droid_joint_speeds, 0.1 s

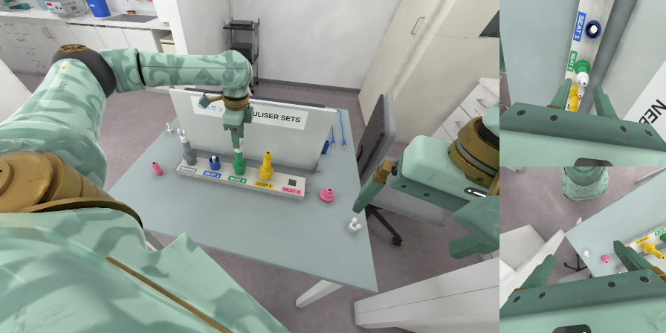R joints 125 23 -97 117 146 -99 114, 344 -48 330, 0 0 -100, -12 99 0, 110. L joints 101 66 -101 102 121 -100 4, 459 370 189, 0 0 -100, 90 45 1, 42. Torso joints 363. Base. Head 39 48. Camera 119 50 577, 52 42 -74, 63 -78 0

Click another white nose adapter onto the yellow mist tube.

[-0.01, 0.00, 0.00, -0.01, 0.00, 0.00, -0.01, 0.00, 0.10, -0.32, 0.06, 0.09, 0.16, -0.13, 0.19, 0.62, 0.000, 0.000, 0.000, 0.00, 0.00, 0.00]
